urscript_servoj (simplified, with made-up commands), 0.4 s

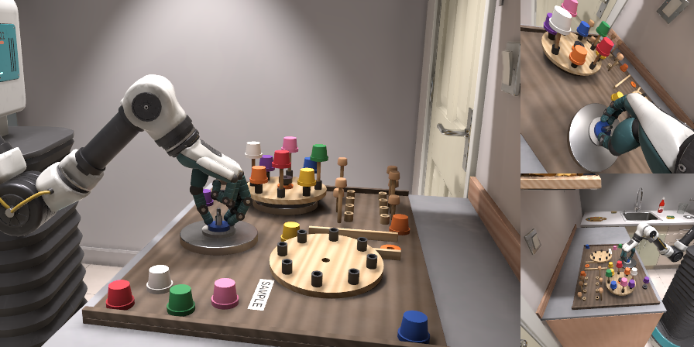R joints 24 1 112 7 -98 -8, 514 -215 50, 0 0 -100, 98 18 -1, 20, tips 15 29 124, 24 62 125, 6 67 125, -10 43 56, -22 42 51. Torso joints 365. Base. Camera 606 -1037 350, -3 96 -26, 100 3 0
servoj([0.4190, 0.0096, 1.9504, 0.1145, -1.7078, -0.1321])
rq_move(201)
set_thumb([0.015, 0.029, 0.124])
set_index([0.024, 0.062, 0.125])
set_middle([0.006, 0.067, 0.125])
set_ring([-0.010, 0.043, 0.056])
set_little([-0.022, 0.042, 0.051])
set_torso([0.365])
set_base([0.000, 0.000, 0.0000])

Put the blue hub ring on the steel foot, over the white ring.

rq_move(157)
set_thumb([0.015, 0.020, 0.124])
set_index([0.024, 0.073, 0.126])
set_middle([0.007, 0.074, 0.125])
set_ring([-0.010, 0.040, 0.065])
set_little([-0.021, 0.039, 0.059])
